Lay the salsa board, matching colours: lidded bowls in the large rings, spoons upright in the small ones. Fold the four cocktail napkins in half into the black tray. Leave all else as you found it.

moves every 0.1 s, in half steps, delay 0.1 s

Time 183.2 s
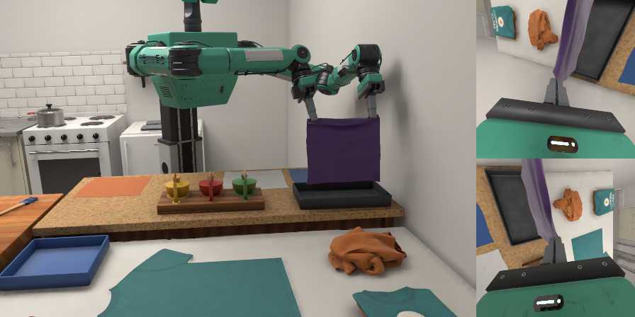C514 R562552578520589459502458409002e461502574 L609553579501591458498542591002e595527691

R498498486 L497498484
hold
R496498502
R496498502500502500500
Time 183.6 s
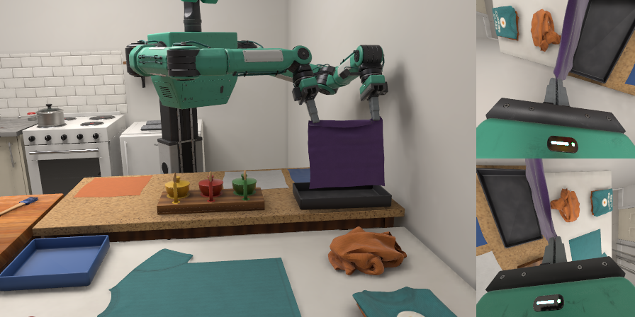C514 R562553575520589459503458409002e460502574 L609553576501591458498542591002e594527688

hold
hold
hold
hold
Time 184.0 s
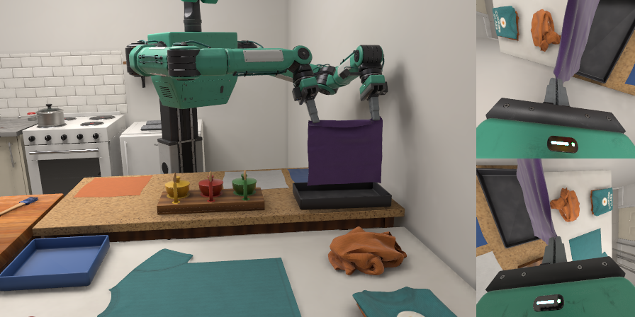C514 R562553575520589459502458409002e460502574 L609554576501591458498542591002e594527688

L494496501
hold
hold
hold
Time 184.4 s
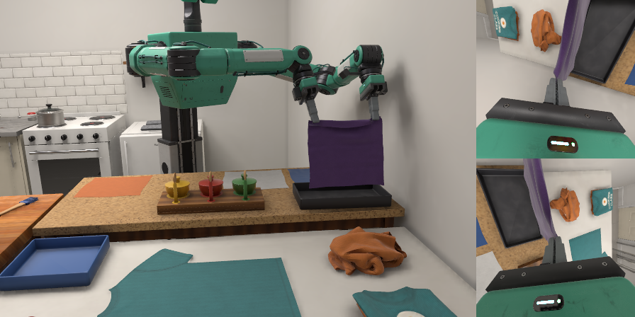C514 R562553575520589459502458409002e460502574 L609553576501591458498542591002e594527688

hold
hold
hold
hold
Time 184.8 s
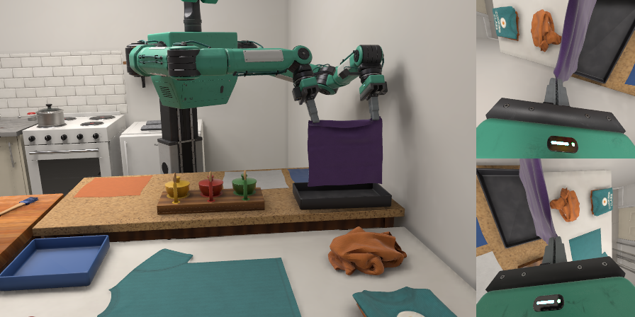C514 R562553575520589459502458409002e460502574 L609553576501591458498542591002e594527688

hold
hold
hold
hold
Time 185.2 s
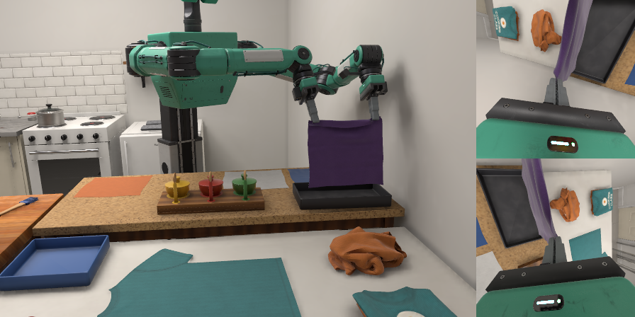C514 R562553575520589459502458409002e460502574 L609553576501591458498542591002e594527688

hold
hold
hold
hold
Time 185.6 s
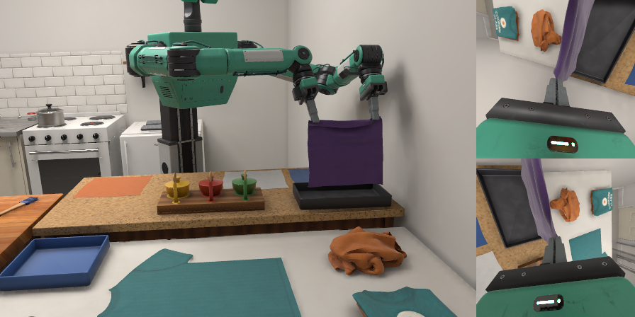C514 R562553575520589459502458409002e460502574 L609553576501591458498542591002e594527688

hold
R497508499 L496506502
R497518499 L497516499
R497528497 L498528496
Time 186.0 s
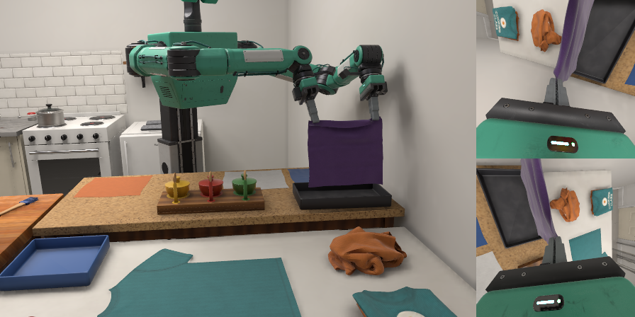C514 R562554575520589459502458409002e461503574 L609555576501591458498542591002e594528688

R498534495502500499500 L498534495
R497538493 L498536495502500499500
R498538495 L496536495
R496538500502500499500 L497538499503500501500
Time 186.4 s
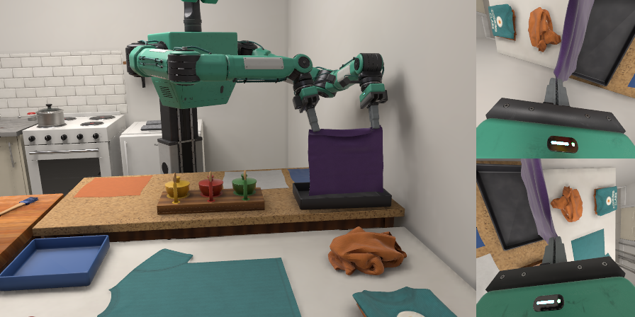C514 R563561574520589460502459409002e460507574 L609562575501591459498541591002e593531687

R496536506 L498538505503500501500e494510496
R497532512504500498500 L498532514504500500500e499506503
R497532523506500499500 L497530523
R496528530506500499500 L496526530504500500500
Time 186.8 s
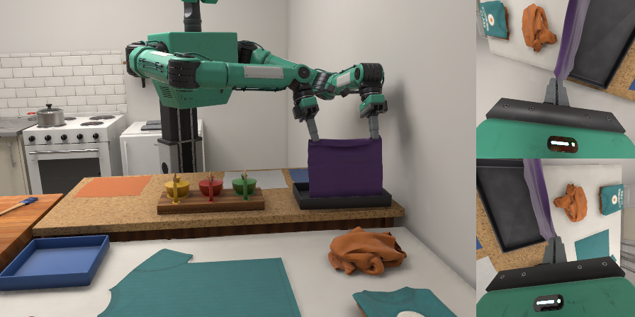C514 R562569575520590462502461408002e460512574 L609570576501592461498539592002e593533689

R497526532504498500500 L497526532506500499500
R497528532506500499500 L496526530506500499500
R496528530507500501500 L496528530507502501500
R496526530506500499500 L496528530507502501500
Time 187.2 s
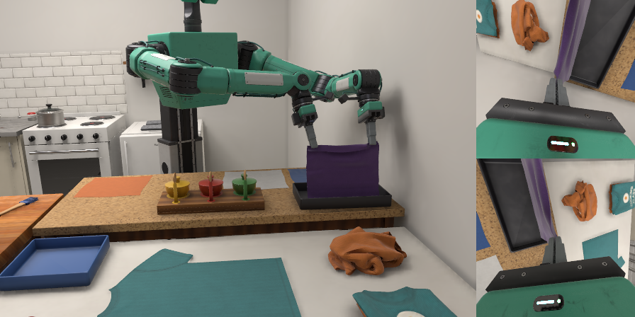C514 R562576582520592466502465406002e461515576 L609576582501593464498536593002e594536694

R496528530506500499500 L496526530506500499500
R496528530506500499500 L496526530506500499500
R496526530506500499500 L496526530506500499500
R496528530506500499500 L496526530506500499500
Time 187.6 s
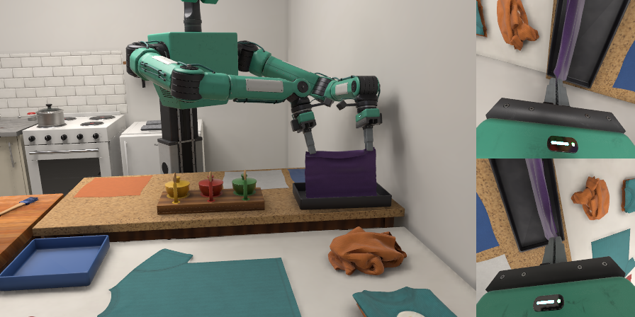C514 R562582588520593470502469405002e462519577 L609582589500595469498531595002e594539698

R496528530506500499500 L496526530506500499500
R498526529506500499500 L497528532507500501500
R496526530507500501500 L497528532507500501500
R496528530507500501500 L496526530506500499500
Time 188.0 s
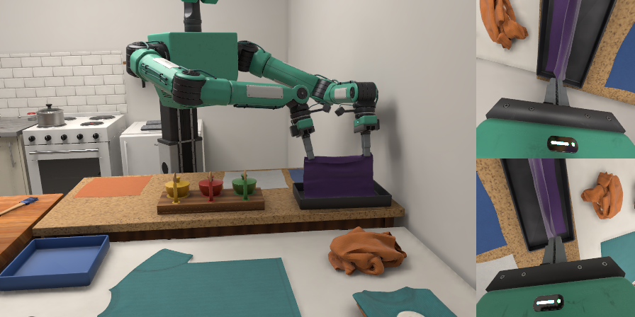C514 R562588594520595474502473404002e463524579 L609588595500596474498526596002e595541702

R496528530506500499500 L496526530506500499500
R497526528 L497524528506500499500
R496522526504500500500 L498520525504500500500
R497516519504500500500 L495516519504500500500
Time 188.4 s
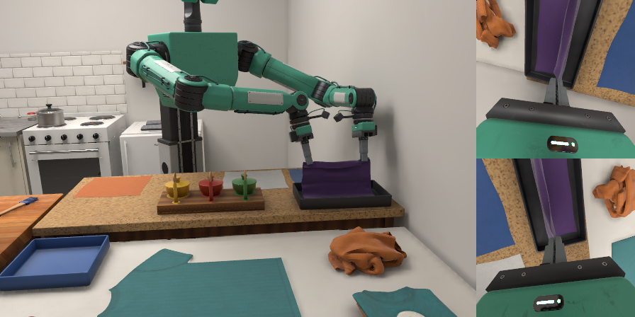C514 R562594600520595478502477403002e464527580 L609594601500597478498522597002e595543706

R498510514 L496512515
R497504508502500499500
R495500504 Le500494496
hold
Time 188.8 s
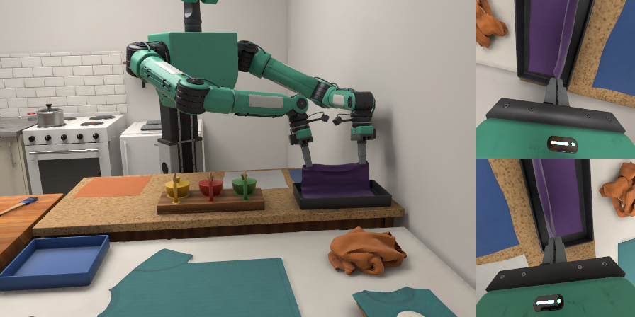C514 R562596602520596480502479402002e464529581 L609597603500598479498521598002e595543707

hold
hold
R498500490498500501500 L499500492497500499500
R499504478496500500500 L500504480
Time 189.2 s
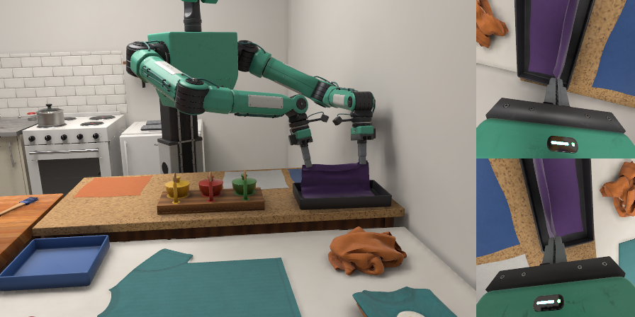C514 R562596602520596480502479402002e464529581 L609597603500598478498522598002e595543707

R498508466493500499500 L499508468493500499500
R497512458491500500500 L499510459490500498500
R498514457491500500500 L498516457490500498500
R499518459489500500500 L499520459491500500500
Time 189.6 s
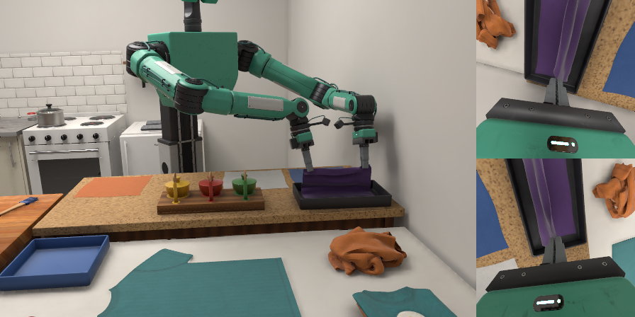C514 R562599594520595474502473404002e463528581 L609600595501596473498527596002e593545702

R496524462491500500500 L499524463491500500500
R498528466491500500500 L499528468491500500500
R497530469493500499500 L498530470493500499500
R497532473493500499500 L497532473493500499500
